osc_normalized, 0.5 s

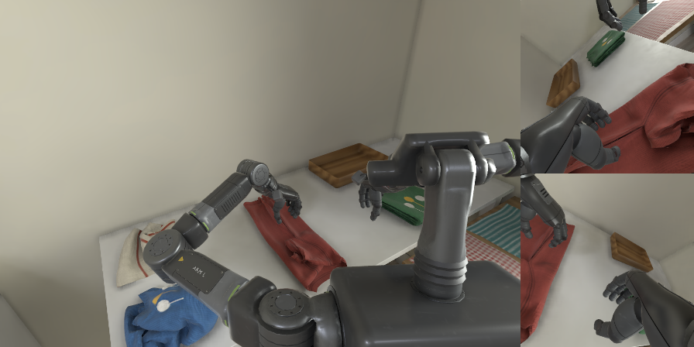R 473 -46 141, 0 0 -100, 100 8 0, 41, tips 15 19 124, 21 75 126, 5 75 125, -13 76 122, -28 78 109. L 557 180 59, 0 0 -100, -47 88 0, 41, tips 15 -18 125, 20 -75 126, 4 -75 125, -13 -76 122, -28 -78 109. Base. Camera -189 249 675, 86 1 -51, -2 -100 -5

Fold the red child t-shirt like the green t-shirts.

[0.067, -0.123, 0.004, 0.007, -0.004, 0.290, 0.14, 0.000, 0.000, 0.000, 0.000, 0.000, 0.000, 0.000, 0.000, 0.000, 0.000, 0.000, 0.000, 0.000, 0.000, 0.000, -0.001, -0.005, -0.199, 0.000, 0.000, 0.000, 0.14, 0.000, 0.000, 0.000, 0.000, 0.000, 0.000, 0.000, 0.000, 0.000, 0.000, 0.000, 0.000, 0.000, 0.000, 0.000, 0.000, 0.000, 0.000]
